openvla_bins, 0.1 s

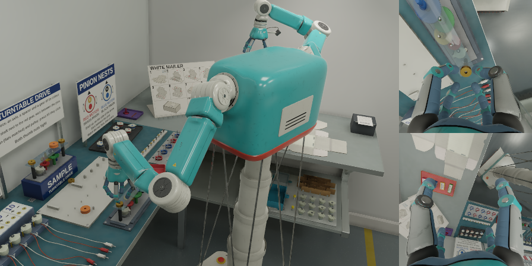R 270 -375 1785, -6 89 46, -71 28 -64, 126, tips 0 -73 123, 72 0 123, 0 72 123, -72 0 123. L -279 218 1312, -4 89 46, 100 4 0, 36, tips 0 25 123, 25 0 123, 0 -24 123, -25 0 123. Base. Camera 925, 5 -89 -46

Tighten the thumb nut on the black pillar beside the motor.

128 128 128 128 128 128 255 128 128 128 128 128 128 128 128 128 128 128 128 128 128 128 128 128 128 72 128 128 128 128 128 128 128 128 128 128 128 128 128 128 128
